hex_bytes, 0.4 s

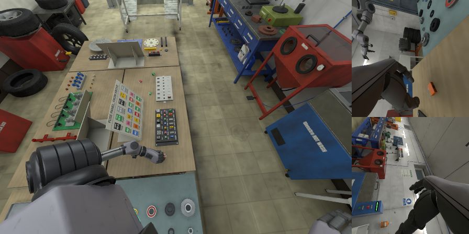R 507 493 -138, 95 30 -3, 19 -52 84, 96, tips 15 -12 123, 26 105 124, 5 106 125, -16 106 122, -40 102 103. L -97 856 168, 60 71 37, -64 15 75, 23, tips 15 -19 124, 23 -70 125, 5 -43 74, -11 -40 66, -27 -37 59. Base. Camera 1763, 0 87 49, 100 0 0

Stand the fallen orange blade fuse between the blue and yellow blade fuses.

80080080080080080000080080080080080080080080080080080080080080080084A8138527EB7E4810C2D8008008008047E38038007FF80E80080080080080080E800800800
